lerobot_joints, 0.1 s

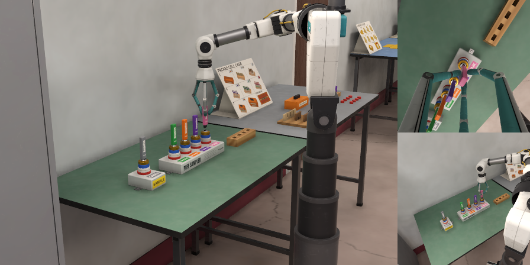R joints 67 77 -81 90 -95 77 39, 460 -468 184, 0 0 -100, -90 44 0, 18, tips 0 -14 200, 15 8 199, -14 8 200. Torso joints 473. Base. Camera 182 1844 795, 13 -95 -29, -99 -13 -2
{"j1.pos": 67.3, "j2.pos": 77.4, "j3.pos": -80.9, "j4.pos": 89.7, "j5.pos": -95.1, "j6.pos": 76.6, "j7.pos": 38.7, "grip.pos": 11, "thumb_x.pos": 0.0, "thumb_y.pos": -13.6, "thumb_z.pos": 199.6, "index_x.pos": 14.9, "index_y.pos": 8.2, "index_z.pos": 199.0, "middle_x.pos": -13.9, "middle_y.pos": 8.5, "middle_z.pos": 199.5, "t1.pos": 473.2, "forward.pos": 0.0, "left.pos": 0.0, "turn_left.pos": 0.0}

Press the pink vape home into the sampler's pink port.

{"j1.pos": 68.7, "j2.pos": 77.5, "j3.pos": -84.2, "j4.pos": 88.9, "j5.pos": -94.1, "j6.pos": 74.2, "j7.pos": 37.3, "grip.pos": 2, "thumb_x.pos": 0.0, "thumb_y.pos": -8.3, "thumb_z.pos": 198.3, "index_x.pos": 11.3, "index_y.pos": 4.5, "index_z.pos": 197.7, "middle_x.pos": -8.3, "middle_y.pos": 3.8, "middle_z.pos": 197.5, "t1.pos": 474.2, "forward.pos": -0.2, "left.pos": 0.0, "turn_left.pos": 0.0}
